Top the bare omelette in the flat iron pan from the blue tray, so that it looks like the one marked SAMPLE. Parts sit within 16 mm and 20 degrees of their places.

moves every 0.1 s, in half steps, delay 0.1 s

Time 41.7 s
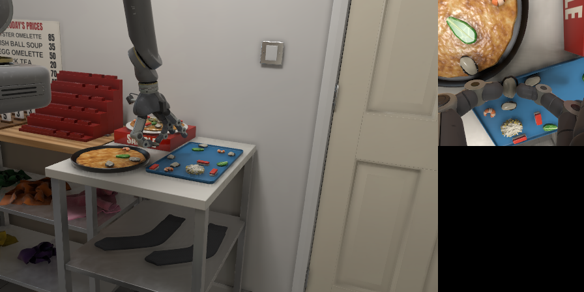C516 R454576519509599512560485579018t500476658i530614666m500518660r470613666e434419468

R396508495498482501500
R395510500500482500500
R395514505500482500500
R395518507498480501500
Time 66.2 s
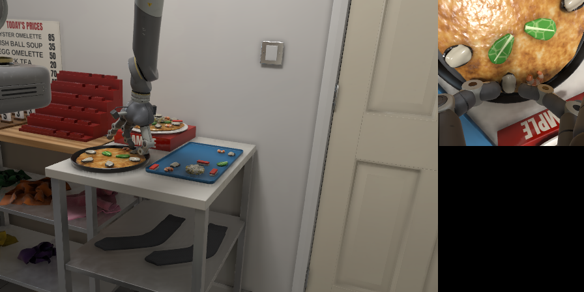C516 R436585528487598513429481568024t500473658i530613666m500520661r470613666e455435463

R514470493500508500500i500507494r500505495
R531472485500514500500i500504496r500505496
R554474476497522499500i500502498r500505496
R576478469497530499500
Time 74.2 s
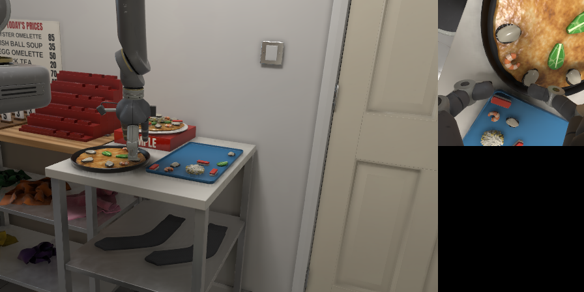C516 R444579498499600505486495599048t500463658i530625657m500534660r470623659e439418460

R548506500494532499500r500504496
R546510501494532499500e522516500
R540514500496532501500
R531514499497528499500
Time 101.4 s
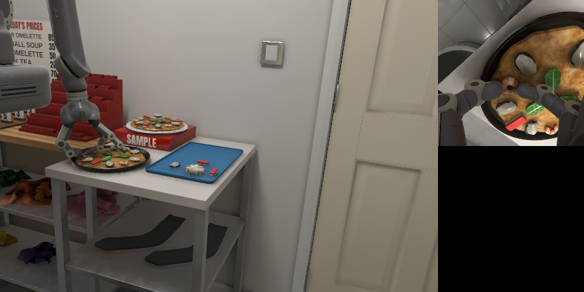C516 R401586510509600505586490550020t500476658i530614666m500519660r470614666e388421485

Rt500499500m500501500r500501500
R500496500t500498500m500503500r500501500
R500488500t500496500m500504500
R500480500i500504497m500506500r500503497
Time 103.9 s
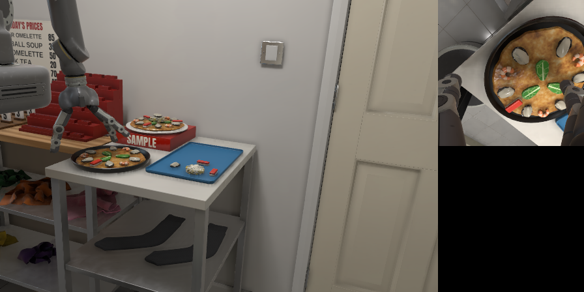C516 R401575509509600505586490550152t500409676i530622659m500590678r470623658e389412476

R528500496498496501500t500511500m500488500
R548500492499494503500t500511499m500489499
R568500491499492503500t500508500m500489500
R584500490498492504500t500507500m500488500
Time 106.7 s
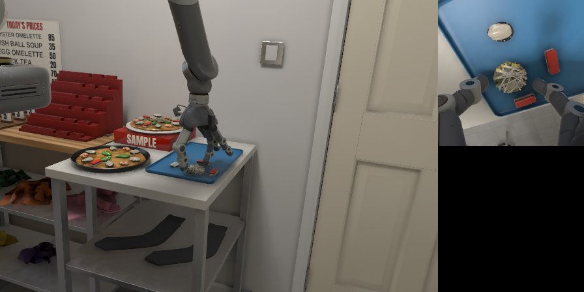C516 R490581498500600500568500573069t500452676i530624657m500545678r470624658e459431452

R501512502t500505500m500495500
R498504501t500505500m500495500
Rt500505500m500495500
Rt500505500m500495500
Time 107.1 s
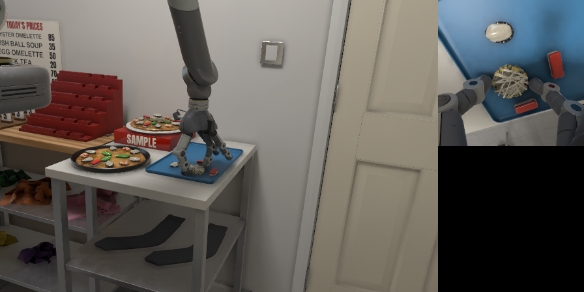C516 R490585498500600500568500573058t500458676i530624657m500539678r470623658e460433454

Rt500505500m500495500
Rt500501500m500499500
Rt500503499i500497503m500494499r500499500
Ri500493506r500496503
Rt500504499m500493498r500495504
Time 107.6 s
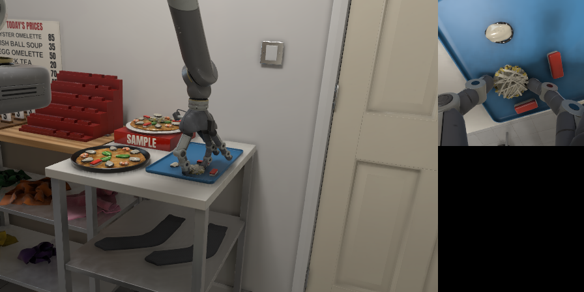C516 R490585498500600500568500573051t500461676i530624658m500535678r470621660e460433454

Rt500504499i500494505r500497502
Ri500494505
Ri500494504m500495499r500501499
R500496500i500497502
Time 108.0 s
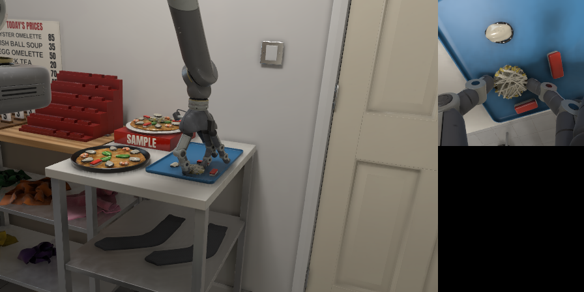C516 R490585498500600500568500573049t500462676i530616664m500534678r470611668e460433454

R497490499
R493482500500492500500i500497502
R487478502500482500500
R479478504500472500500
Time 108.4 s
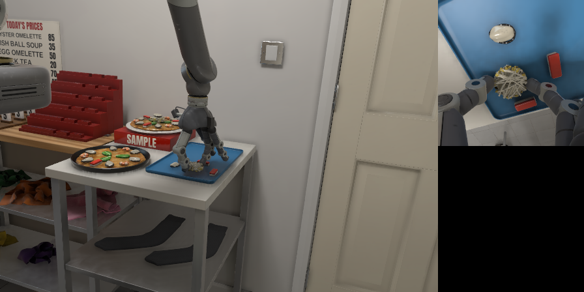C516 R489582498500600500565500576048t500462676i530612667m500534678r470611668e459431453

R471478507500468500500
R465480509500466500500
R461484509498464501500
R461490509498464501500e495490496
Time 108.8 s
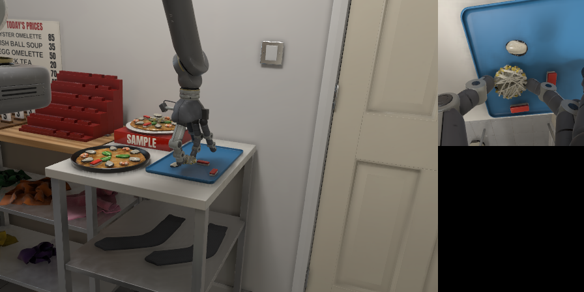C516 R483578500500600500547500588048t500462675i530610669m500533678r470611668e456427451

R459492510500464500500
R459494508500464500500
R458496509500466500500
R459500510500466500500
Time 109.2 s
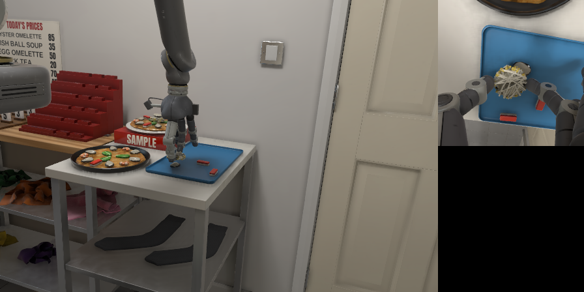C516 R474576502500600500520500598048t500462675i530610669m500533678r470611668e454425451

R461500509500464500500
R459500508499464503500
R461498509501466502500
R461500509500466500500
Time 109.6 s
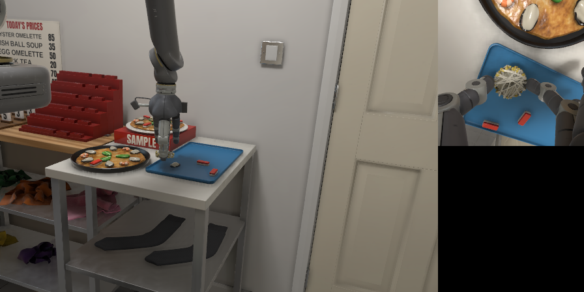C516 R465576504500600500493500600048t500462675i530610669m500533678r470611668e452423453

R458500509500464500500
R458500509500464500500
R459500508500464500500
R461500509500466500500
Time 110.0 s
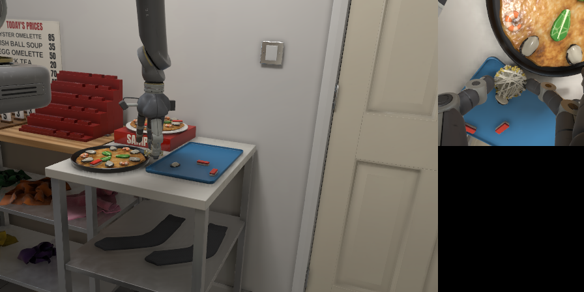C516 R455576506500600500462500593047t500462675i530610669m500533678r470611668e450422455

R461500509500466500500
R459500508500464500500
R458498509500464500500
R458500509500464500500
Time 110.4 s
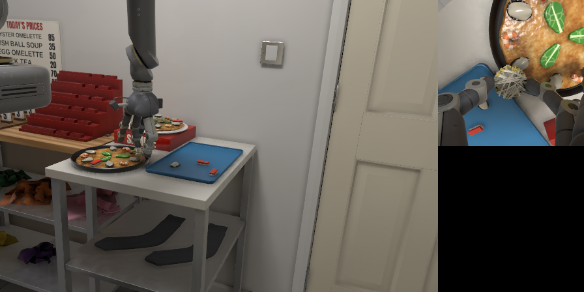C516 R446576508500600500438500579047t500462675i530610669m500533678r470611668e447422457

R461500509500466500500e497504507
R461500509500466500500e499504506
R459500508499464503500e495502511
R458500509499464503500e492502513
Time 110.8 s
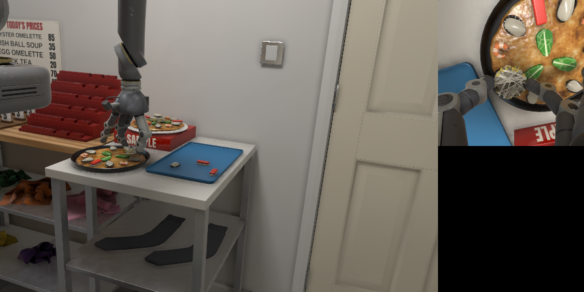C516 R438576510501600500422500562047t500462675i530610669m500533678r470611668e446422459

R459500510500464500500e492502513
R459500508500464500500
R462502508500466500500
R465504509500466500500
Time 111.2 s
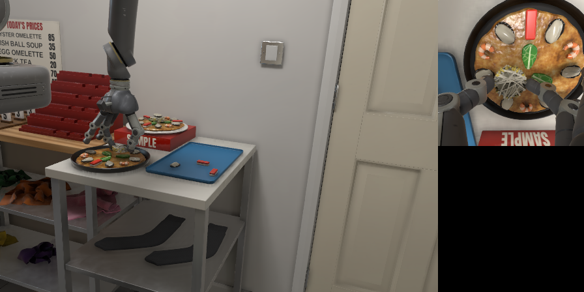C516 R428576512500600500406500534047t500462675i530610669m500533678r470611668e444423462

R468508507500466500500
R478512503500472500500
R487516502501480502500
R494514502501488502500
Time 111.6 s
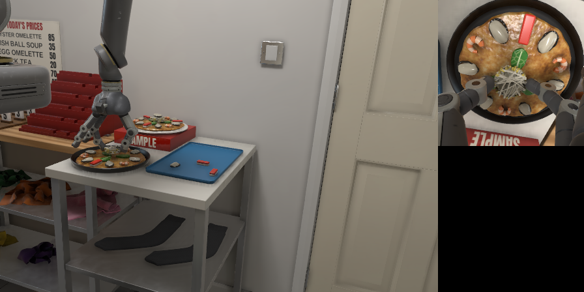C516 R422578513500600500401500513047t500462675i530610669m500533678r470611668e442424466

R498510501
hold
R500502500
hold
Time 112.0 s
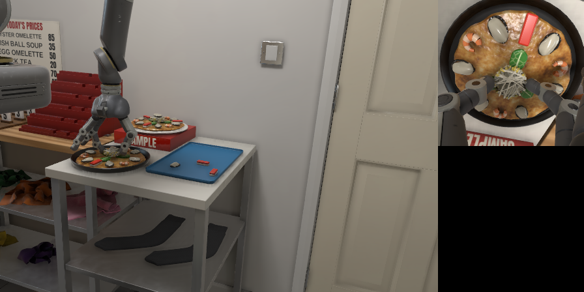C516 R421580513499600500400499508047t500462675i530610669m500533678r470611668e442426468

hold
R500502500i500499501m500497500r500503498
Rt500501500i500499500m500499500r500501499
Rt500499500i500500499m500501500r500501500
R500496500t500497500i500501499m500502500
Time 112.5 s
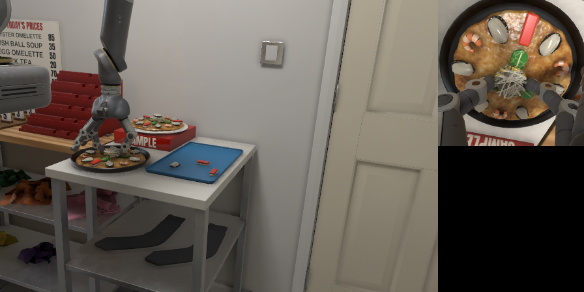C516 R421581513499600500400499508048t500462675i530609669m500533678r470612668e442426468

R500486500t500496500m500504500r500499501
R500478500t500495500i500501500m500504500r500499501
R502474499t500497500i500505497m500505500r500505496
R500476500t500498500i500509493m500504500r500508494
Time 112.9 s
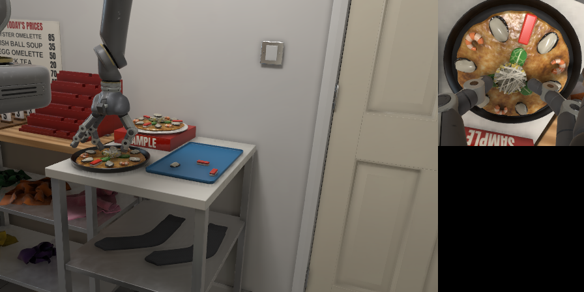C516 R421577513499600500400499508055t500459675i530611668m500537678r470611668e442424466

R500486500i500511492r500510492
Ri500509492m500502500r500509493
R500500500t500499500i500506495r500508493
Ri500504497r500505496
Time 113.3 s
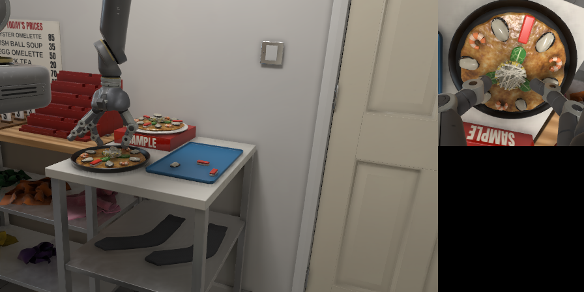C516 R421575513499600500400499508059t500458675i530621660m500540678r470619662e442422464

Rr500504496
Rt500492503m500508502
Rt500476505m500523504
Rt500461503i500501499m500537502r500502498
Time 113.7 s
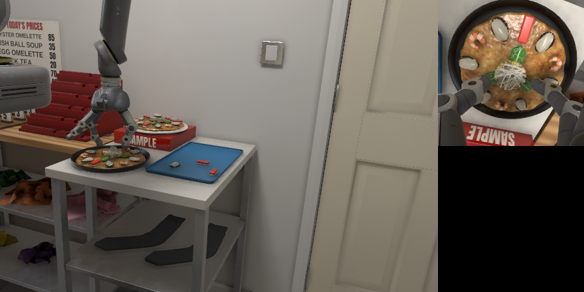C516 R421575513499600500400499508062t500456676i530624658m500542678r470623659e442422464

Rt500458498m500537499
Rt500471497i500502498m500530496
hold
Rt500491497
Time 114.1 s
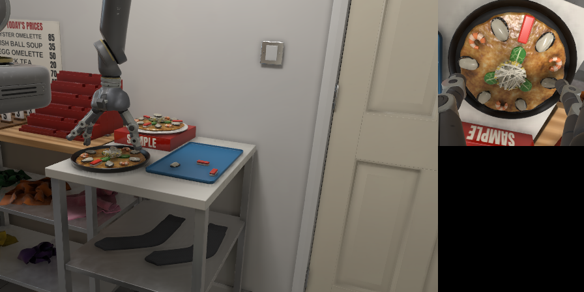C516 R421575513499600500400499508149t500413678i530623659m500586679r470624657e442422464

Rt500494498
Rt500501499i500502498m500496500
R500496500t500510499m500488500
R502490499m500488500
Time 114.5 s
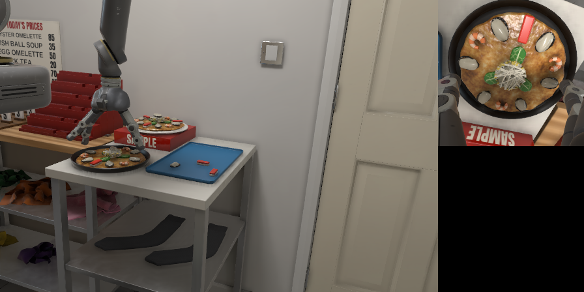C516 R421575513499600500400499508152t500410676i530622659m500588678r470624657e442422464

R502484499t500510499m500489499
R501480497t500509499m500489499
R506478484501504502500t500508500m500488500
R518480466499510503500t500507500m500487500
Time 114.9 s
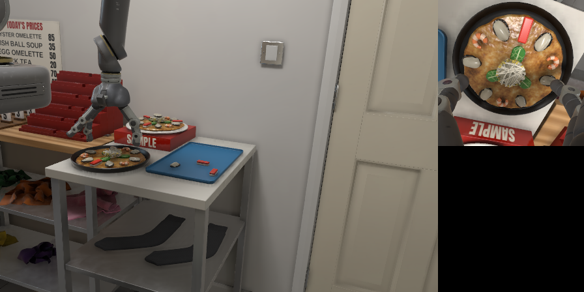C516 R421572513499600500400499508129t500421676i530622660m500574678r470624657e442420462

R533484445501516504500t500507500m500487500
R545488430501520504500t500507500m500488500
R557494424501520504500t500508500m500487500e527484429
R566500430501520504500t500508500m500487500
